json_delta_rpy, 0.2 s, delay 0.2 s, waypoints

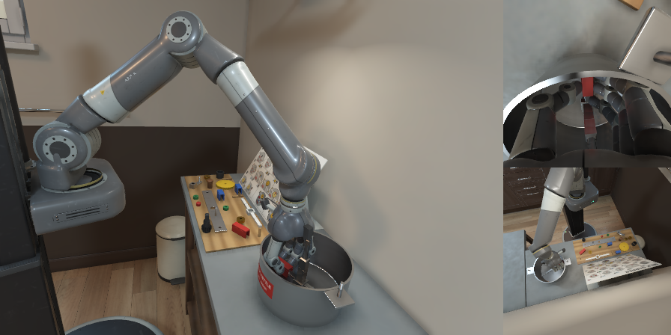R 470 -408 46, 7 1 -100, 100 1 7, 17, tips 0 -20 176, 30 18 178, 0 20 178, -30 14 177. Camera 24 -788 525, 58 73 -36, 80 -59 9

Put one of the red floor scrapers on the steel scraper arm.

{"arm": {"grip": 0.10, "thumb": {"thumb_x": 0.0, "thumb_y": -0.6, "thumb_z": 0.0}, "index": {"index_x": 0.0, "index_y": 0.1, "index_z": 0.1}, "middle": {"middle_x": 0.0, "middle_y": 0.6, "middle_z": 0.0}, "ring": {"ring_x": 0.0, "ring_y": 0.5, "ring_z": 0.3}}}
